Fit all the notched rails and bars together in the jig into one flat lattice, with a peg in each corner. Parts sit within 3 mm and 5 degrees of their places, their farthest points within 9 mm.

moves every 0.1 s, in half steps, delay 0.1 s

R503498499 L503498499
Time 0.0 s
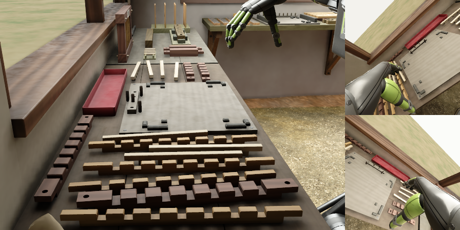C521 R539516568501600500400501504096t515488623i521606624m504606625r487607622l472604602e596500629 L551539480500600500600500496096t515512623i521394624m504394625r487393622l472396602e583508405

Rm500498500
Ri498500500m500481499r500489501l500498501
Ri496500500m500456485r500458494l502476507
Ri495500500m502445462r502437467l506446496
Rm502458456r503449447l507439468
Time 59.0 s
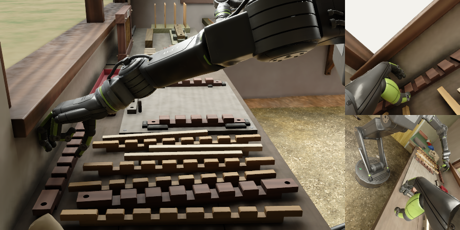C521 R553573600501600500504500400043t515518624i524575625m507576625r490540566l479539559e620522608 L444584425469595500595531503043t515481625i524425625m506421626r490460566l479461559e538516381

L508528503503498502500t500501500i500499500m500503499r500500501l501500500e497510505
L505528503t500503500i500499500r500500501
L506520501l500500501
L504506500499500497500t500502500
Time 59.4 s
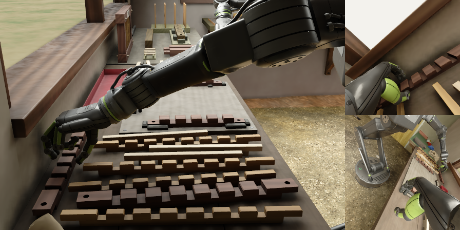C521 R553573600501600500504500400043t515518624i524575625m507576625r490540566l479539559e620522608 L445590425468595501595532505038t515479624i524426625m506426625r490460566l479461559e537518381

L506502499
R503498499 L506498499500500496500
L507500500501500494500
L506500499500500496500
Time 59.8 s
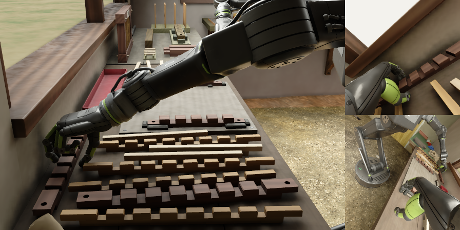C521 R553573600501600500504500400043t515518624i524575625m507576625r490540566l479539559e620522608 L446591425470595501595530505040t515481624i524426625m506425625r490460566l478461559e537518382

L506498499500500496500
L506498499499500494500
L504498500500500493500
L504498500
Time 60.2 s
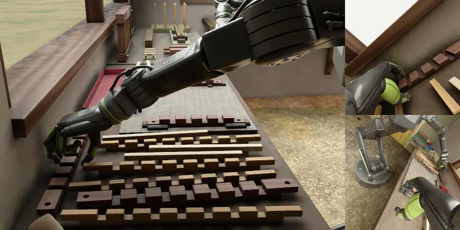C521 R553573600501600500504500400043t515518624i524575625m507576625r490540566l479539559e620522608 L447591425474596501596526505040t515481624i524426625m506425625r490460566l478461559e537517382

L506498499500500496500
L506498499500500496500
L503498499
hold
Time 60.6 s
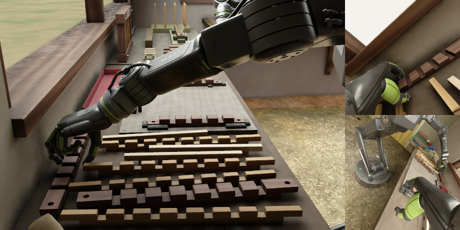C521 R553573600501600500504500400043t515518624i524575625m507576625r490540566l479539559e620522608 L447591426478597501597522505040t515481624i524426625m506425625r490460566l478461559e537516382

hold
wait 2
L500498500499500497500
L498500499
L497500501499498497500
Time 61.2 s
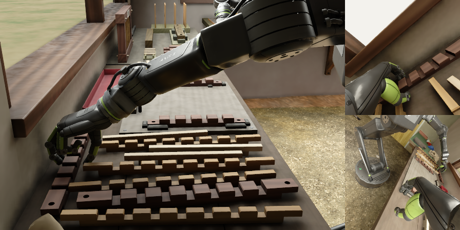C521 R553573600501600500504500400043t515518624i524575625m507576625r490540566l479539559e620522608 L447591426479598501598521505040t515481624i524426625m506426625r490460566l478461559e536516383

L498502499500496496500
hold
hold
hold
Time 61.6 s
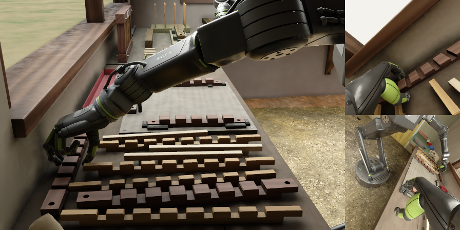C521 R553573600501600500504500400043t515518624i524575625m507576625r490540566l479539559e620522608 L447592426481598501598519506040t515481624i524426625m506426625r490460566l478461559e535516384

Lt500495500i500505500m500505500
hold
Li500505500m500505500
Lt500496500i500505500m500505500
Li500505500m500505500
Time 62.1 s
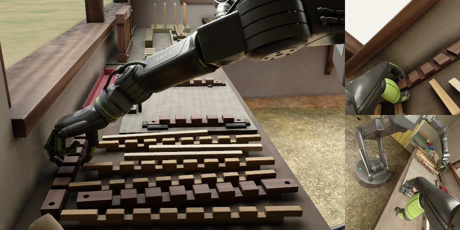C521 R553573600501600500505500400043t515518624i524575625m507576625r490540566l479539559e620522608 L447592426481598501598519506031t515476624i524430625m506430625r490460566l478461559e535516384

Lt500496500i500500499m499500500
Lt500495499i500502499m500502499r500500499
Lt501488497i499505499m500505498r500500497l501499498
Lt501484496i499509498m500509497
Lr500500497l501499497
L501490498502500501500t501484496i499510498m499510497r500500497
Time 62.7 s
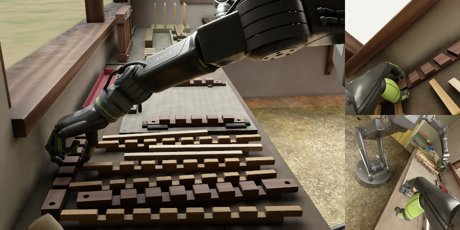C521 R553573600501600500504500400043t515518624i524575625m507576625r490540566l479539559e620522608 L447592426481598501598519506026t515473624i524432625m506432625r490460564l479460558e535516384

L502478497506500501500r500500497l500500498
L506460494509500501500m500508497r500500497l500500498
L514442492512500500500i499508498r500500497l500500498
L529428499510500499500
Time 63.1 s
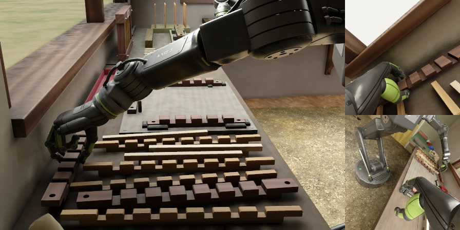C521 R553573600501600500504500400043t515518624i524575625m507576625r490540566l479539559e620522608 L447588425481598504598519507026t515474624i524434625m506434625r490460561l479460555e537515382

L546430510t502483495r500499497l500499498
L561446531
L574470556
L581488570r500499499l500499498
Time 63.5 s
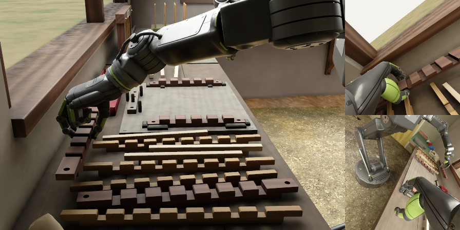C521 R553573600501600500504500400043t515518624i524575625m507576625r490540566l479539559e620522608 L456575428481598509598519508026t515474624i524434625m507434625r490459557l478459553e543511375

L583496578e491494511
L583498578e483488523
L583498578r499499499e478488531
L583498578500502500500e474492538
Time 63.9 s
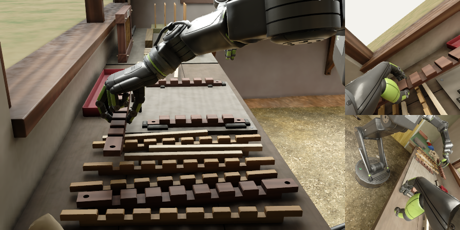C521 R553573600501600500504500400043t515518624i524575625m507576625r490540566l479539559e620522608 L473573444480598508598519508026t515474624i524434625m507434625r490458556l478458551e542509376

L583496578e470494545
L583498575e466494554
L581498574e464494565
L582498577e463494578
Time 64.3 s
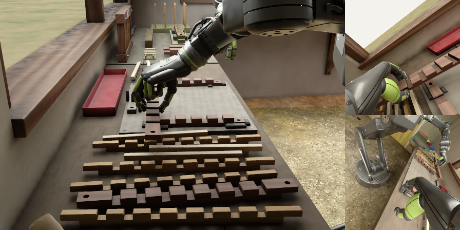C521 R553573600501600500504500400043t515518624i524575625m507576625r490540566l479539559e620522608 L490573461480598508598519507026t515474624i524434625m507434625r490458556l478458551e536508386

L582500577e464496588
L582498577e467498595
L583498575e471502602
L583496575e479504609
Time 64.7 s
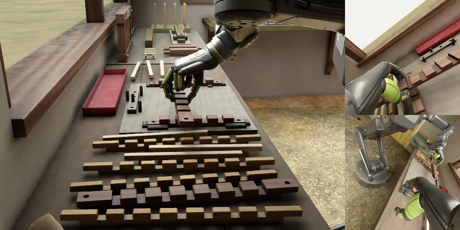C521 R553573600501600500505500400043t515518624i524575625m507576625r490540566l479539559e620522608 L508573478480598508598519507026t515474624i524434625m507434625r490458556l478458551e528507404

L583498575e488508617
L583498575500502500500e494512614
L583496575502502501500e506512619
L581498574e516514618
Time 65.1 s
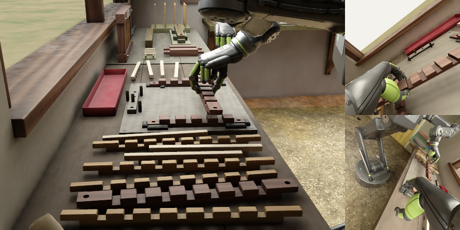C521 R553573600501600500505500400043t515518624i524575625m507576625r490540566l479539559e620522608 L525573495481598508598519506026t515474624i524434625m507434625r490458556l478458551e524509428

L583498575t503483495m499507498r500499500e526506620
L579500570e534510611
L575506568e534540597
L560520552e530560573
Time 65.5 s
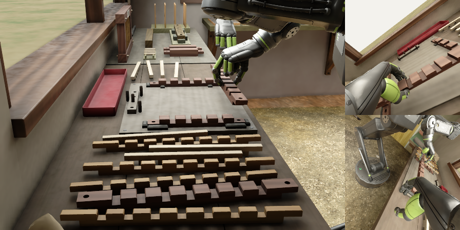C521 R553573600501600500504500400043t515518624i524575625m507576625r490540566l479539559e620522608 L542573511480598508598519506026t516474624i524434625m506434625r490457556l478458551e529511454

L539532532e522554544
L516536512502502501500e514540523
L506532501e506532509
L501518498e503522502
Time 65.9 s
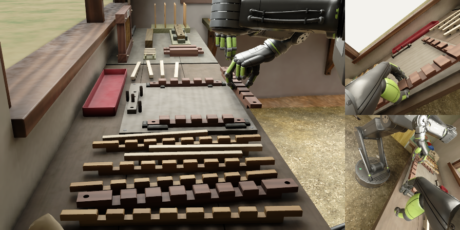C521 R553573600501600500505500400043t515518624i524575625m507576625r490540566l479539559e620522608 L551580520481598508598519506026t516474624i524434625m506434625r490457556l478458551e533522465

L501508498
hold
hold
hold
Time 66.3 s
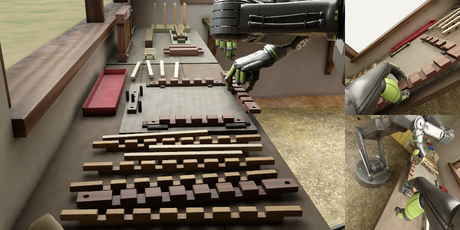C521 R553573600501600500505500400043t515518624i524575625m507576625r490540566l479539559e620522608 L551583520480598509598519506026t516474624i524434625m506434625r490457556l478458551e534525465

hold
L503504495499502506500
L504512493498504511500e512494519
L505516496499504509500t501483495e509500515
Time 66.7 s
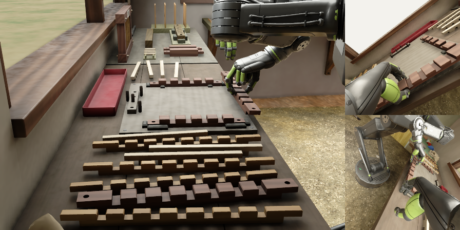C521 R553573600501600500504500400043t515518624i524575625m507576625r490540566l479539559e620522608 L551584520478597508597522505026t516474624i524434625m506434625r490457556l478458551e534525465

L504514498e504514505
L501512498
L500512496
hold
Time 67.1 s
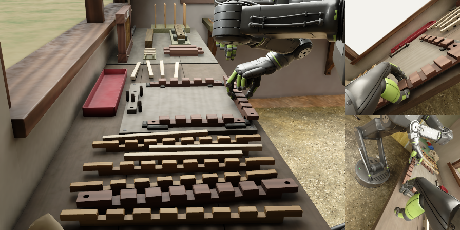C521 R553573600501600500504500400043t515518624i524575625m507576625r490540566l479539559e620522608 L552587520475597508597524503026t515474624i524434625m506434625r490457556l478458551e535526467

L501500498
hold
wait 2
L499496497t502473491i498514496m500511496l500500501
L497496498500496500500t504461483i497520493m499517493
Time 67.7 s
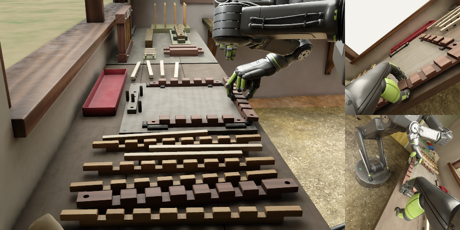C521 R553573600501600500505500400043t515518624i524575625m507576625r490540566l479539559e620522608 L551588520475597508597524503025t515474624i524434625m506434625r490457556l478458551e535527467

L492496497t504460482i497521492m499518492
L489496498t505459481i497522492m499519492l501500500
L488496497502498501500e495508490
L486496496502498501500e494514487
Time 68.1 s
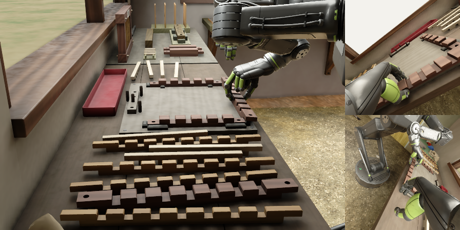C521 R553573600501600500504500400043t515518624i524575625m507576625r490540566l479539559e620522608 L550588520476597507597524505024t514474624i523435625m505435625r490457556l478458551e535527466

L486498496
Li498518493m500516493
hold
hold
hold
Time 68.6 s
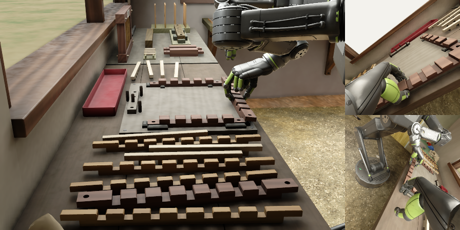C521 R554573600501600500504500400043t515518624i524575625m507576625r490540566l479539559e619522608 L549588520476597508597523505024t514476625i523437625m506437624r490457556l478458551e534529464

L497496498499498497500
L501494498500498493500
L492494497
L486496496t506456479e492506486
L486496496t506457480
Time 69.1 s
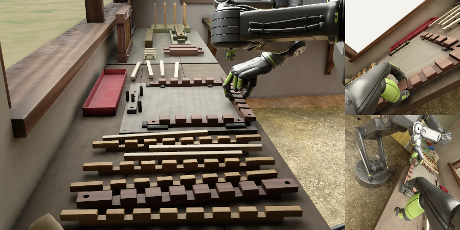C521 R553573600501600500505500400043t515518624i524575625m507576625r490540566l479539559e619522608 L549587520480598508598520506024t514475625i523437625m506436625r490457556l478458551e533529463

hold
hold
hold
hold
hold
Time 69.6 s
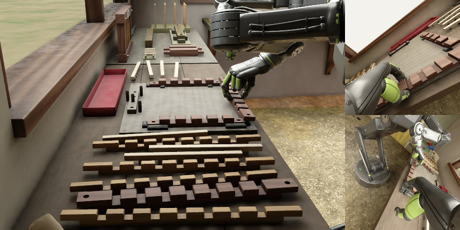C521 R553573600501600500504500400043t515518624i524575625m507576625r490540566l479539559e619522608 L548587520480598508598519506024t515475625i523437625m506436625r490457556l478458551e533530462

L498496496t502476493i499509497m500508497
L502496497500500500500t500501500i500501500m500501500
Lt500502500i500498500m500498500
L501494498t500504500i500496500m500496500
L502484497t500508499i500489500m500489500r500501502l500501501
L504474498t500507499r500500504l501502505
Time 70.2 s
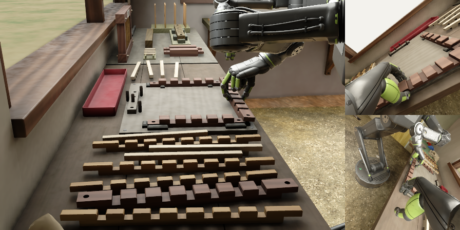C521 R553573600501600500505500400043t515518624i524575625m507576625r490540566l479539559e619522608 L548587520480598507598519506030t515479625i523434625m506434625r490457556l478458551e533530462

L504468498500508500500t500503500r500501504l500501503
L504470500499518497500t500498500m500498500r500502506l501503504e490496482
L506480499498528496500r500502505l501502503e488504474
L507492500498534496500r500501504e485486472
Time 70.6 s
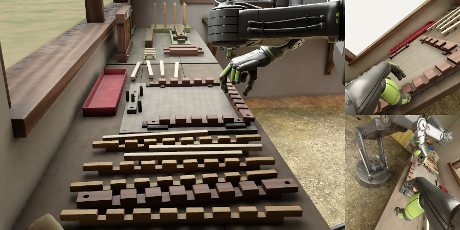C521 R553573600501600500504500400043t515518624i524575625m507576625r490540566l479539559e620522608 L548581520481598509598519499045t515484624i523425625m506425625r490459561l478460555e532528460

L507496500498538496500l500500502e485470472
L506498501498538496500r500500502
L507500500498538496500
L509498501498538496500l500499501
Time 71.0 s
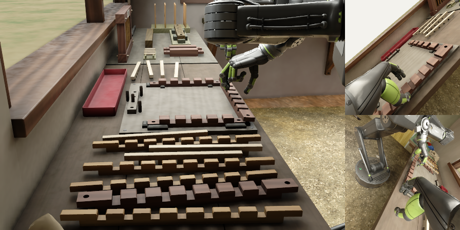C521 R553573600501600500505500400043t515518624i524575625m507576625r490540566l479539559e620522608 L550580520487598511595516473043t515482624i523425625m506425625r490460565l479462558e528524453

L509498501498538496500e488498462
L508498503497538498500e487494461
L508498503497538498500
L506498501495538497500
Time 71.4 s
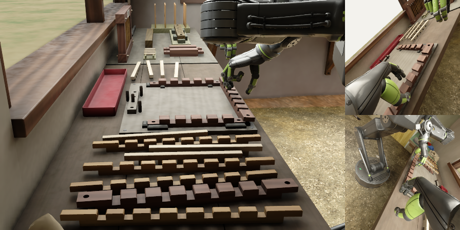C521 R553573600501600500504500400043t515518624i524575625m507576625r490540566l479539559e620522608 L552581521492599512584513447043t515482624i523425625m506425625r490460566l478461559e526522445

L507498500495538497500
L509498501497538498500
L509498501497538498500
L506498501497536498500e495480473
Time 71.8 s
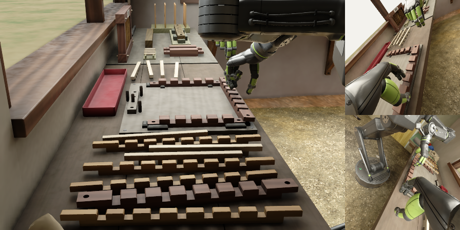C521 R553573600501600500504500400043t515518624i524575625m507576625r490540566l479539559e620522608 L553580522497599510565510425043t515482624i523425625m506425625r490460566l478461559e524520438

L506498501497536498500
L508498503497538498500
L508498503496538500500
L508498503496538500500
